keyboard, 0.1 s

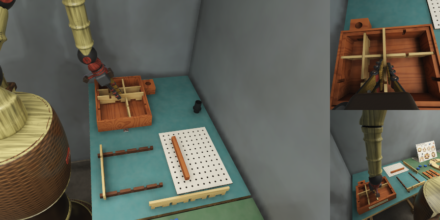R -182 806 958, 40 91 15, 25 5 -97, 8. Base. Camera 1743, 5 68 73, 100 -8 0

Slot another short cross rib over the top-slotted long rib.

> f1 s1 x8
